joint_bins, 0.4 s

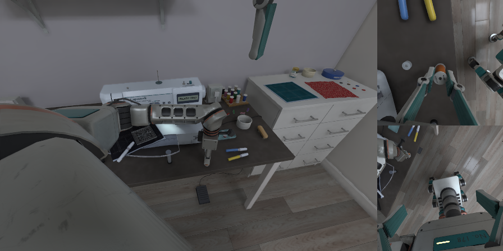R joints 137 4 -83 82 -91 131 -141, 341 33 589, 0 0 -100, 0 -100 0, 144. L joints 57 41 -71 98 -150 109 136, 529 256 47, 0 0 -100, -88 -47 0, 25. Torso joints 314. Camera 109 51 659, 60 45 -66, 60 -80 0

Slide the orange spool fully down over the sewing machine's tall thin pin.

128 128 128 128 128 128 128 255 135 130 128 134 130 137 127 34 128
